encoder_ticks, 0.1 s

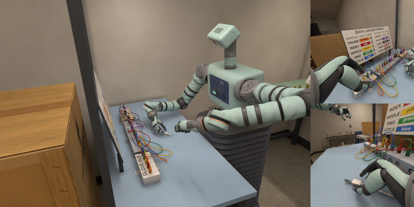R joints 24 24 -8 92 119 -108 25, 402 -114 848, -59 49 -64, 64 77 0, 16, tips 12 20 104, 13 60 105, 6 36 63. L joints 60 106 -63 125 147 -20 -2, 438 245 1057, 0 -64 -77, -94 25 -21, 16, tips 13 -19 105, 13 -60 105, 5 -36 62. Torso joints 248. Base. Camera 756 963 1535, -25 -88 -40, -95 29 -5
2321,2316,1955,3096,3397,817,2338,16,12,20,104,13,60,105,6,36,63,2730,3250,1333,3469,3726,1822,2030,16,13,-19,105,13,-60,105,5,-36,62,248,0,0,2048

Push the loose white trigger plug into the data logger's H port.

2314,2306,1953,3083,3384,823,2315,16,12,20,104,13,60,105,6,36,63,2730,3249,1333,3469,3725,1822,2031,16,13,-19,105,13,-60,105,5,-36,62,248,0,0,2048
